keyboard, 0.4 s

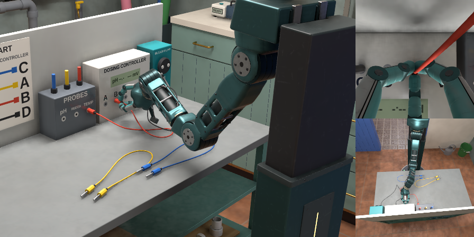R -161 779 1961, -66 50 56, -75 -43 -50, 5, tips 0 -7 152, 6 4 152, -16 9 152. Base. Camera 849, 2 39 92, 100 -4 0

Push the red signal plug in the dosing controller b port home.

> d8 r5 s5 x2 thumb 0 -18 7 index 20 11 10 middle -12 7 8
